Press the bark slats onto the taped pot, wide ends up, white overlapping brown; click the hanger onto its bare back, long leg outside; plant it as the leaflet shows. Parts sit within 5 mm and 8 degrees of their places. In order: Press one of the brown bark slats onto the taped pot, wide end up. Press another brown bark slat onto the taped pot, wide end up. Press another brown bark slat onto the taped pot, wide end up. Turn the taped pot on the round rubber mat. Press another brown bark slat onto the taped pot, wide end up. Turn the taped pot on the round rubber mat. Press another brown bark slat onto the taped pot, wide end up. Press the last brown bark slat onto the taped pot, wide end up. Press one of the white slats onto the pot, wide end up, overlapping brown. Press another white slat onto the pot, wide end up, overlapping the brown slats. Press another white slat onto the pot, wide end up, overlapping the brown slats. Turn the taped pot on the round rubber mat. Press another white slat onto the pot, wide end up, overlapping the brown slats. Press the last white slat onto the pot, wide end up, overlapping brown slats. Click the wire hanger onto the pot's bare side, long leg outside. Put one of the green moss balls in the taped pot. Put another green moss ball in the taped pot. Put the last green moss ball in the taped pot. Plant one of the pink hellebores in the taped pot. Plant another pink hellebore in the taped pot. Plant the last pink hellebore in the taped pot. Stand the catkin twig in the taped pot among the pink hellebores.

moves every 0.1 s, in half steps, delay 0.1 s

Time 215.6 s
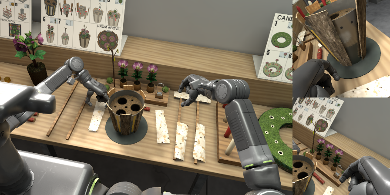C546 R544653400462592511488484598026t515518624i515576625m506543574r490540566l479539560e579639299 L458720442500597475401503510039t515490615i515416616m507456574r490459566l478460560e393678395

L496506499
hold
L497498497500500500500
hold
hold
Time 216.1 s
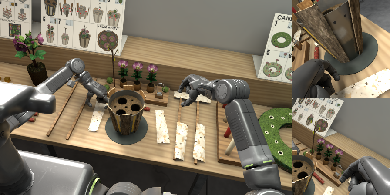C546 R544654400462592511488484598026t515518624i515576625m506543574r490540566l479539560e579639299 L457722443498598479401501513039t515490615i515416616m507456574r490459566l478460560e393679395

L498506499
L498516499500498500500
L498526499
L496532500502498501500
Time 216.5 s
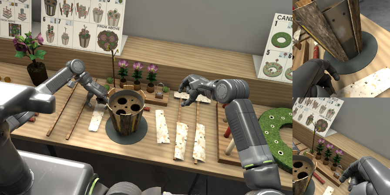C546 R544653400462592511488484598026t515518624i515576625m506543574r490540566l479539560e579639299 L457724443498598479401500512039t515490615i515416616m507456574r490459566l478460560e393679395

L496532500502498501500
L496528499
L499518497
L499510497t500497496i500503496
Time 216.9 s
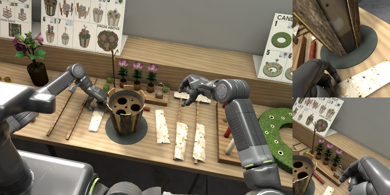C546 R544654400462592511488484598026t515518624i515576625m506543574r490540566l479539560e579639299 L457730443497598479401500511039t515490615i515416616m507456574r490459566l478460560e394681394

L498508499t500496498i500502500
L498510499t500494499i501505499m500500499r500500499l501500499
L498510499t500491499i501508499m500500497r500500497l501500497
L496514499t500490499i501509498
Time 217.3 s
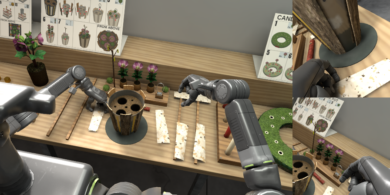C546 R544653400462592511488483598026t515518624i515576625m506543574r490540566l479539560e579639299 L457732443498598480401500511034t516487612i515420614m507456574r490459566l479461559e395682394

Lm500500497r500500497
Lt499497500i500501500m500500497r500500497l500500498
Lt499499500i499500500m500500497l500500498
Lm500500497r499499498
L496508499t499498499i500500499m500500499l500499499
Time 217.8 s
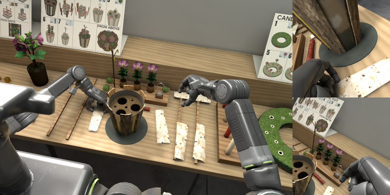C546 R544653400462592511488483598026t515518624i515576625m506543574r490540566l479539560e579639299 L457732443498598480401500511030t516485610i516424612m507456568r490459561l479460555e395682394

L496506499
L496504499
L498502499
L498500499
hold
Li500501500
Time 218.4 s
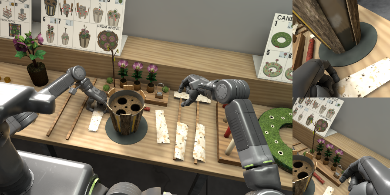C546 R544653400462592511488484598026t515518624i515576625m506543574r490540566l479539560e579639299 L457733443497598480401500511030t516485610i516423611m507456567r490459560l479459555e395682394

L498498499
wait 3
L496496499
hold
Lt500498499
L499496497
Li500502500
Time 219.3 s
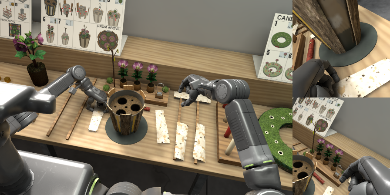C546 R544653400462592511488484598026t515518624i515576625m506543574r490540566l479539560e579639299 L457732443498598480401500511029t515484610i516423611m507456567r490459560l479459555e394682394

L499494497i500502499
L496494499
L498488499t500498500
L498480499t500497499i500502499
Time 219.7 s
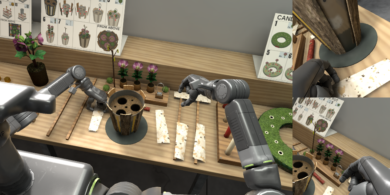C546 R544653400462592511488484598026t515518624i515576625m506543574r490540566l479539560e579639299 L457732443497598480401500511028t516483609i516424611m507456567r490459560l479459555e394682394

L498470499m500500499r500500499l500500499
L496462499t500496499i500504499
L499462497i501505498m500499498r500499498l500500498
L499468497t501495499m500499498r500499498
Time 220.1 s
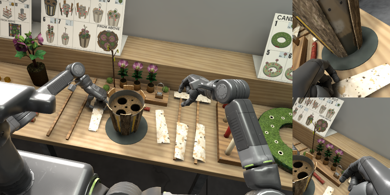C546 R544653400462592511488484598026t515518624i515576625m506543574r490540566l479539560e579639299 L457727443497598480401500511028t515483609i516423610m507456567r490459560l478459554e393681394

L499480497t501494499i501506498m500499498r500499498l500499498
Lm500500498r500499498
Lm500500498
hold
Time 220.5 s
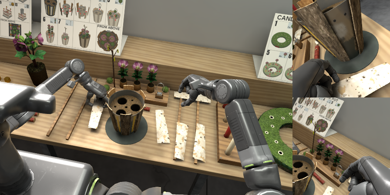C546 R544653400462592511488484598026t515518624i515576625m506543574r490540566l479539560e579639299 L457723443497598480401500511028t516483609i516423610m507455564r490458557l478459552e392680395

Lt500494498
L496496499
L491488495507504498500
L485478490514508497500e460508498
L474462479526514493500e434516492
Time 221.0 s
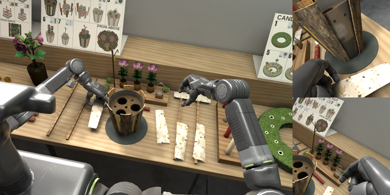C546 R544654400462592511488484598026t515518624i515576625m506543574r490540566l479539560e579639299 L457722443498598481401500512028t516483608i516423610m507455563r490457557l478458551e391680395

L465446469536520490500
L457434460545524489500
L458428454549528489500
L463426445552528488500
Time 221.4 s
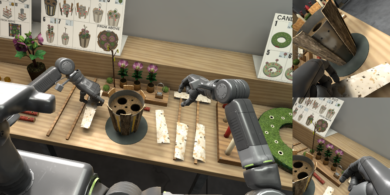C546 R543653400462592511488484598026t515518624i515576625m506543574r490540566l479539560e579639299 L451712438502600505403501524028t516483608i516423610m507455563r490457557l478458551e375684392

L473426436554526486500
L491432424553522486500
L509438414551518485500
L535456408548510486500
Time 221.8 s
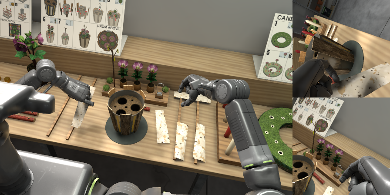C546 R544653400462592511488484598026t515518624i515576625m506543574r490540566l479539560e579639299 L446698427514590540409497541028t516483608i516423610m507455563r490457557l478458551e359686386

L557474406547504484500
L573494414545502478500
L582506424546502475500
L581518439547504471500
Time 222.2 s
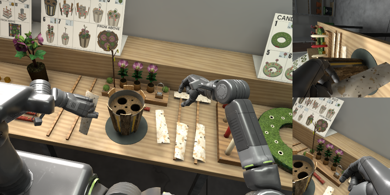C546 R544653400462592511488484598026t515518624i515576625m506543574r490540566l479539560e579639299 L457691410526570567410492543028t516483608i516423610m507455563r490457557l478458551e358692381

L579524451551504468500
L568528468548504469500
L557530481540504474500
L541532499528502483500
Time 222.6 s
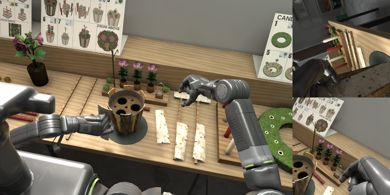C546 R544653400462592511488484598026t515518624i515576625m506543574r490540566l479539560e579639299 L474694401539538584410497543028t516483608i516423610m507455563r490457557l478458551e366708369

L528530511519502490500
L515524516508502495500
L507516515
hold
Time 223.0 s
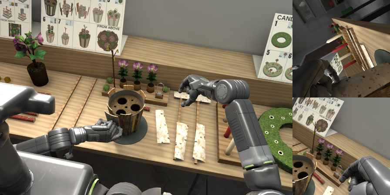C546 R544653400462592511488483598026t515518624i515576625m506543574r490540566l479539560e579639299 L481699402543522588410498544028t516483608i516423610m507455563r490457557l478458551e367714362

L499500504
hold
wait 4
L499500502t499494498r500500499l501500499
hold
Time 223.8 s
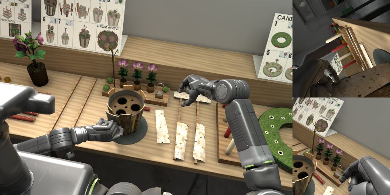C546 R544653400462592511488483598026t515518624i515576625m506543574r490540566l479539560e579639299 L481700403543522588410499544028t516483608i516423610m507455563r490457557l478458551e367714362

hold
L497498501t499493498i501507497
Lt500492497i502507495
hold
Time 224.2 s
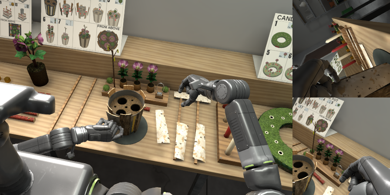C546 R544653400462592511488483598026t515518624i515576625m506543574r490540566l479539560e579639299 L482700403543522588410498544028t515483608i516423610m507455563r490457556l478458551e368714362

L499500502
L500502504
L503504510
L505506515503500499500
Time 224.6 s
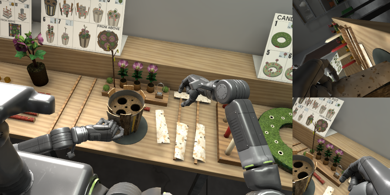C546 R544653400462592511488483598026t515518624i515576625m506543574r490540566l479539560e579639299 L482701404543522588410498544028t516482607i517422608m507455563r490457556l478458551e368713362

L506506517
L507504515
L505502515
L504500512
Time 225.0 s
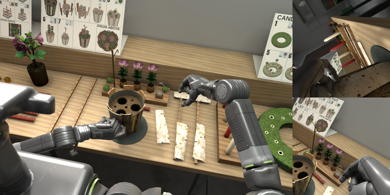C546 R544653400462592511488483598026t515518624i515576625m506543574r490540566l479539560e579639299 L483702407543521588410498544028t516482607i517422608m507455563r490457556l478458551e369713363

L503500510
L502500505i501509498
L499500504
L497500501505498498500
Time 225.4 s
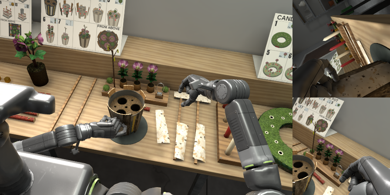C546 R544653400462592511488483598026t515518624i515576625m506543574r490540566l479539560e579639299 L484702408543521588410498544028t516482607i517422608m507455563r490457556l478458551e369713365

L497500501508498497500
L497500501508500497500
L497498501505500498500
hold
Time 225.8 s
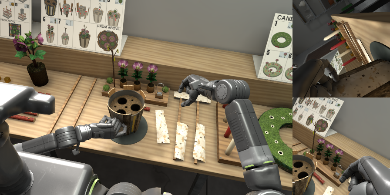C546 R544653400462592511488483598026t515518624i515576625m506543574r490540566l479539560e579639299 L484702408543516589410498544028t516482607i517422608m507455563r490457556l478458551e369714363

hold
Lt500496499i500505499
Lt500498500i500502500
Lt500499500i500500499
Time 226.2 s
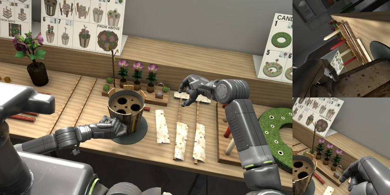C546 R544653400462592511488483598026t515518624i515576625m506543574r490540566l479539560e579639299 L484702408543515589410498544028t516482607i516422608m507455563r490457556l478458551e369714362

L498496499t500499500
L498494499
L498490499i500501500
L498490499
hold
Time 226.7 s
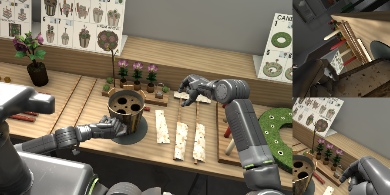C546 R544653400462592511488484598026t515518624i515576625m506543574r490540566l479539560e579639299 L484702408543515589410498543029t516482607i517421607m507455563r490457556l478458551e369714362

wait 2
Rt500499501i500501501
Rt500493502i500509502 Li500502500
Rt500482502i500519501
Rt500475499i500524498 Li501502500
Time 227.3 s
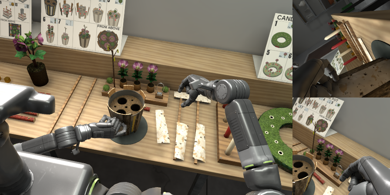C546 R544653400462592511488483598033t515514625i515581627m506543574r490540566l479539560e579639299 L484701408543515589410498543029t516482607i517422608m507455563r490457556l478458551e369714363

Rt500477497i500521497 Lt499498500
hold
hold
Lt499498499i500502499
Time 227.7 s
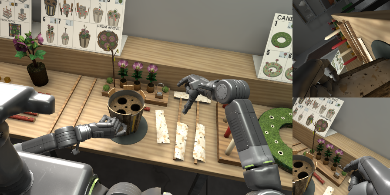C546 R544653400462592511488483598070t515489623i515605624m506543574r490540566l479539560e579639299 L484701408543515589410498543029t516482607i517422608m507455563r490457556l478458551e369714363

hold
hold
Lt499497499
hold
Li500503499
hold
hold
hold
Lt498496500
hold
hold
hold
Lt499496499i500504499
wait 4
R502510494499506502500t500504501i500490502 Lt498501503i500500507
R511524489497516503500t500509501i500484501 Lt497505508i499497512m500501504r500500503l500501503
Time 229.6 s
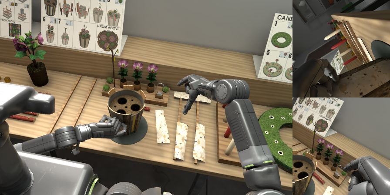C546 R544653400462592511488484598071t515488623i515605624m506543574r490540566l479539560e579639299 L484701408543515589410498543029t516482607i516421608m507455563r490457556l478458551e369714363

R520544480493528506500t500512501i500484497 L498498499t497506508i499496512m500502507r500501504
R529562475490538509500t500512500i500488491 L496500500500500500500t500506504i499496507m500502508r500502507l501502506
R533574476488548508500t500511494 L496500500t502504501i500498503m499500506l500501503
R534576479485554507500t500510492i500498497 L494500500m499499504r500500504
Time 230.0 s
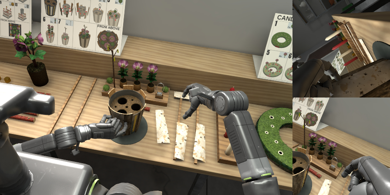C546 R548662397461591514506487599050t515500624i515586621m506543574r490540566l479539560e579644293 L484701407543515589410498544036t513487615i515416620m507457569r490458560l478460554e369714363

R531572486483556506500t501511499i501493498m500500499r500500499l500501499 L491500495i499500500m500499503r500500502l500500502
R528566494483558504500t500497503i500499498m500500501r499500500l500501500 L488500487i499500499r500500502
R525558503485558501500t500498499i500501498 L484496475i500501498m500500501
R522554510483558500500t500502495i500501500m500500501 L478490468496500499500i500501497r500500502l500500502
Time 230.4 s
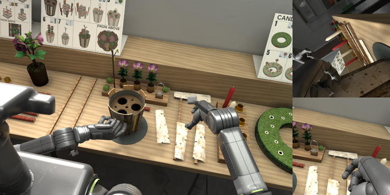C546 R555677394463591519544499590036t516511622i516580616m506543573r490540566l479539559e578649287 L483701406543515589410498544039t515490615i515415621m506456574r490459564l478461557e368714361

R520552516483558500500t500514495i501490500m500500497r500500498l500500498 L469488469486500497500i500501495r500501501
R518550520483558500500t499501496i499500500m501500500r501500500l500499500 L462486481474498496500
R519552522483558500500t500503500i500496499m500500499r500500499l500500499 L453486499459498495500i500500498l501500501e469486508
R521554523485558501500t501505500i501494498m500500497r500500497l500500497 L451486518447498493500e464474523
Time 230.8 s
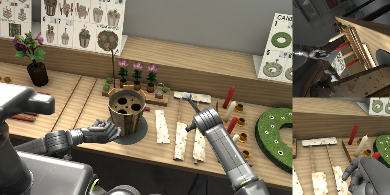C546 R560688396471593522575508565028t515517617i516577616m506543573r490540565l478539559e579645294 L478699400543522587410504543038t515490615i515416616m506456574r490460566l478461559e364714359

R527558519488558504500t500496498i500504500m500500501r500500501l500500501e498470568 L446486529442498491500e478478519
R528562515488558508500e495474564 L442482534440498490500e448450536
R535566509489558513500i499509501r500500502l500500502 L438478534439496492500
R535572503488556515500r500500501l501500501 L433468536441494492500
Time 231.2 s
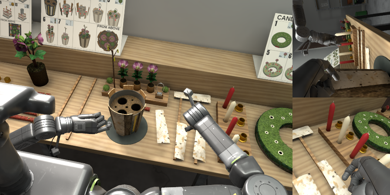C546 R565700400477594524594516529033t516513615i515580615m506543573r490540565l478539559e579640307 L467697404544551573410525537038t515490615i515416616m506456574r490460566l479461560e356709363

R537570499490550515500e497516542 L434456533441490492500
R533564498492544516500e494518532 L433438530443486493500
R526550495493532512500e500512523 L436422527445478494500
R517530496496522509500e499504515 L439412524449472493500
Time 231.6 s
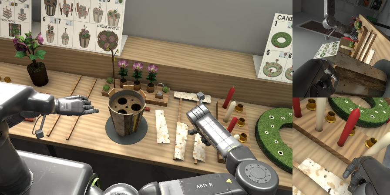C546 R573715400475594525596528492038t515510614i515583616m506543574r490540566l479539560e578641316 L454690410544575550410541517038t515490615i515416616m506456574r490460566l479461560e345696370

R508512497 L448406519453464493500
R501502498500504500500 L458410516457460494500
L467418513459456495500
L475430514460454493500
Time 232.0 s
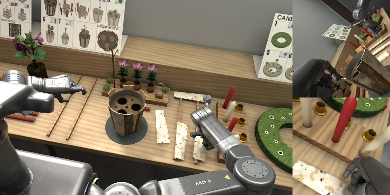C546 R575719400474593526593531482038t515510614i515583616m506543574r490540566l479539560e577642318 L443672413538587532413545481039t515490615i515416616m506456574r490460566l479461560e343686376

L482440514458454493500
L484452515459456491500
L483460517459456491500
L485468516459456491500
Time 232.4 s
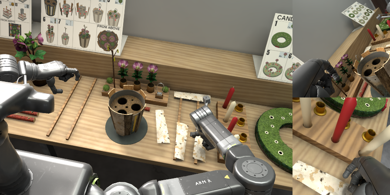C546 R575719400474593526593531482038t515510614i515583616m506543574r490540566l479539560e577642318 L439660416535592517427538443038t515490615i515416616m506456574r490460566l479461560e347678384

L486472514462460492500
L489478513466464494500
L490484509474472494500
L493490506482482497500
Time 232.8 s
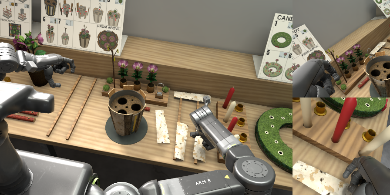C546 R575719400474593526593531482038t515510614i515583616m506543574r490540566l479539560e577642318 L437655419538593502449523417038t515490615i515416616m506456574r490460566l479461560e351672389

L495494502492492499500
hold
hold
hold
hold
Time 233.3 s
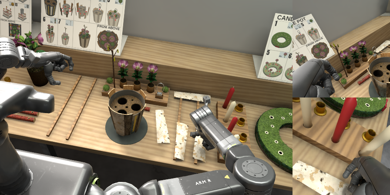C546 R575719400474593526593531482038t515510614i515583616m506543574r490540566l479539560e577642318 L436654420539592498457516411038t515490615i515416616m506456574r490460566l479461560e353670390

R496496500 L497498497
L498498495
hold
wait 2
R499504497
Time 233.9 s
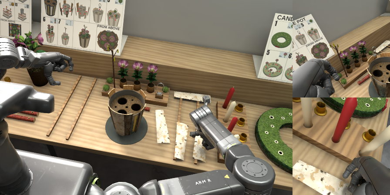C546 R575719400474593526593531482038t515510614i515583616m506543574r490540566l479539560e577642318 L436654419539592498457517411038t515490615i515416616m506456574r490460566l479461560e352670390

R501510498499500497500
R501520498498500493500
R501526498499500491500
R501530498499500491500
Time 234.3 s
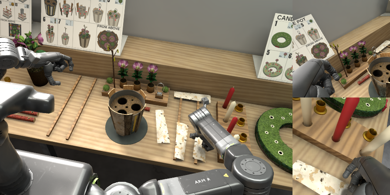C546 R576722400477594525594528482038t515510614i515583616m506543574r490540566l479539560e577642320 L436654419539592498456517411038t515490615i515416616m506456574r490460566l479461560e352670390

R501528498
R499524497
R499518497501500498500
R499510497
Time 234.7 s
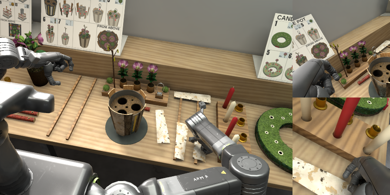C546 R576728400480595525595525482038t515510614i515583616m506543574r490540566l479539560e577644322 L436654419539592498456517411038t515490615i515416616m506456574r490460566l479461560e352670390

R499506497t500503497i500497496
R496506499t500503499i500498500 L496498499
R496508500t500506499i500495500m500500498r500500498l500500498
R495506502t500508498i501492499m500500497r500500497l500500497
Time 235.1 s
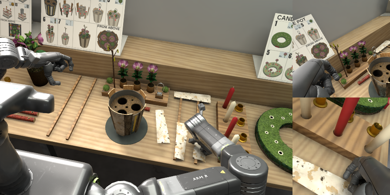C546 R576730400480595525595524482034t515513613i515581613m506543574r490540566l479539560e576645323 L436654419539592498456517412038t515490615i515416616m506456574r490460566l479461560e352670390

R495510502t500509498i501491499m500500497r500500497l501500497
R495508502t500505499i501495499m500500497r500500497l501500497
Rt500501500i500500501m500500497r500500497
Rm500500497r500500497l500500498
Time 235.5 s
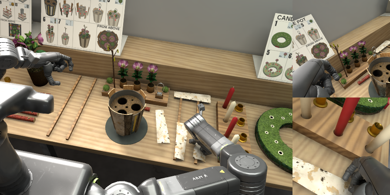C546 R576731400481595525595524482028t515517612i515577612m506543571r490540562l479539556e576645323 L436654419539592498456517412038t515490615i515416616m506456574r490460566l479461560e352670390

Rt500501500m500500497r500501498l500501499
hold
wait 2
Rm500500501
R496504500
